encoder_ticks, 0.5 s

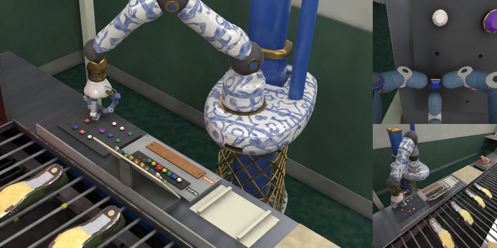R joints 44 41 -26 100 22 42 -36, 265 -440 7, -2 -4 -100, 71 -71 1, 23, tips 0 -19 132, 17 9 133, -17 10 133. Torso joints 464. Base. Camera 1563 471 1068, -75 -34 -57, -42 91 2
2553,2516,1748,3190,2303,2528,1634,23,0,-19,132,17,9,133,-17,10,133,464,0,0,2048

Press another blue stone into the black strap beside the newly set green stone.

2554,2519,1751,3192,2305,2521,1632,15,0,-14,132,13,7,133,-13,7,133,464,0,0,2048
